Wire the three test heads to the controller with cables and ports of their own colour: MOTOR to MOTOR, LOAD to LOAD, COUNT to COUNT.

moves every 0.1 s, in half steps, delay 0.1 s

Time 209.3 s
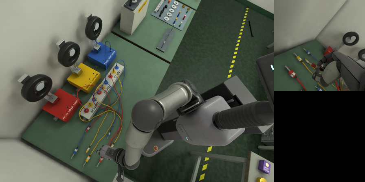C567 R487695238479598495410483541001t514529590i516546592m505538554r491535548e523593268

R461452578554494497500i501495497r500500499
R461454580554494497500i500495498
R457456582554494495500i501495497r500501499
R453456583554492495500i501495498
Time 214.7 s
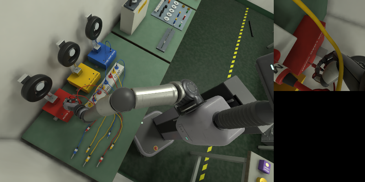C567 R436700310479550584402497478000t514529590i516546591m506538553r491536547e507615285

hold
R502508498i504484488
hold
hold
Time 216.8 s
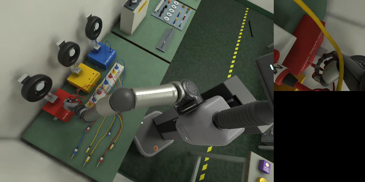C567 R436700311479550584403495478000t515529591i517546592m506538552r491536546e507614285

R504494496508502496500t501508496i500491494
R502494494510500496500i501491495
R504500496508500496500
R502502498t501510495i495493496
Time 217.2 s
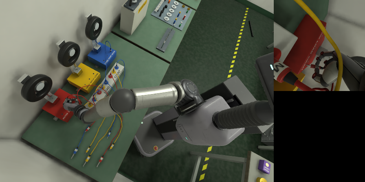C567 R436700310480547586402498479000t514528591i522545592m506538553r491536546e507615284

R502506500
hold
R502502498
Ri502490494
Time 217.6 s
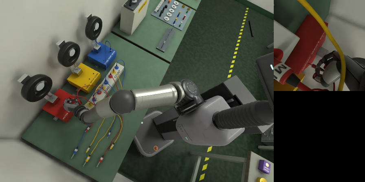C567 R436701310480546587402499479000t513529591i516546593m506538553r491536546e507616284

Rt503511495i503489493
Rt503513493i503487491
Rt503515492i503486490
Rt504517490i504484488
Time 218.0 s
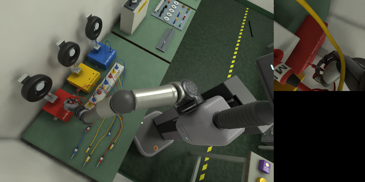C567 R436701310480546587402499479000t513529591i515546593m506538553r491536546e507616284

R502502500t504518489i504483487
R504508500
hold
R502510500
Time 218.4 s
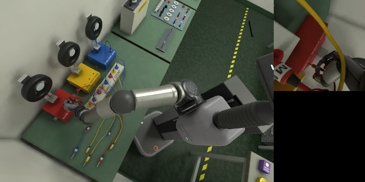C567 R436701310480546587402499479000t513529590i515546593m506538553r491536546e507616284

R502508500
hold
hold
hold
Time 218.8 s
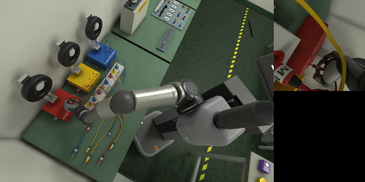C567 R436701310480546587402499479000t512530590i515546593m506538553r491536546e507617284

hold
R502504504494500502500
R500500504488500504500
R500496506482500506500
R500494506480498506500
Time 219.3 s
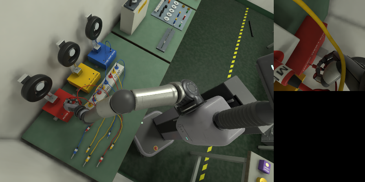C567 R436701310480548585402497479000t512530590i515546593m506538553r491536546e507616284

R500494504482498506500
R500494502486498504500
Rt503513493i503486490
R502494498496500502500t502509496i502490494m500500499
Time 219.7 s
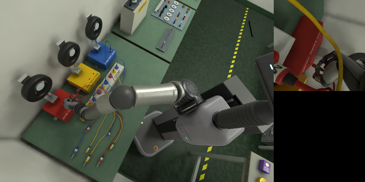C567 R436701311478556580403492478000t514530590i515546593m506538553r491536546e507613287

R504496498498500502500t502508496i502491494
hold
Rt501509495
hold
